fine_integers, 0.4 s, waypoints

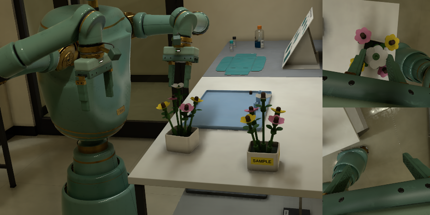R 361 -441 1083, 0 0 -100, 0 -100 0, 110. L 453 -101 1030, 1 -35 -94, -100 2 -1, 44. Base. Camera 1047 -1427 1457, -42 84 -33, 90 42 -8
36145,-44076,108306,31405,20,-16,11000,45306,-10103,103045,20087,-20464,3802,4374,0,0,0

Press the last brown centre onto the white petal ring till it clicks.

36128,-44068,108320,31403,20,-4,11000,45325,-10030,103030,20093,-20478,3809,5874,2,-12,0
